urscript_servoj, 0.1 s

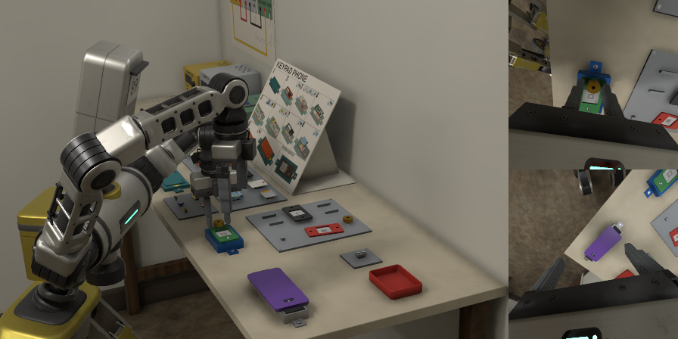R joints 153 21 -121 78 -34 102 -133, 386 -117 235, 0 0 -100, 0 100 0, 110. L joints 128 55 -96 137 123 -91 23, 258 172 42, 0 0 -100, 85 53 0, 33. Torso joints 221. Base. Camera 812 -1578 873, -24 90 -36, 97 24 -5
servoj([2.6726, 0.3650, -2.1095, 1.3699, -0.5988, 1.7786, -2.3220]) # right
rq_move(0) # right
servoj([2.2375, 0.9557, -1.6810, 2.3956, 2.1495, -1.5915, 0.4068]) # left
rq_move(178) # left
set_torso([0.221])
set_base([0.000, 0.000, 0.0000])

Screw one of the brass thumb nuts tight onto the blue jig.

servoj([2.3091, 0.9494, -1.7574, 2.3949, 2.1651, -1.5562, 0.8623]) # left
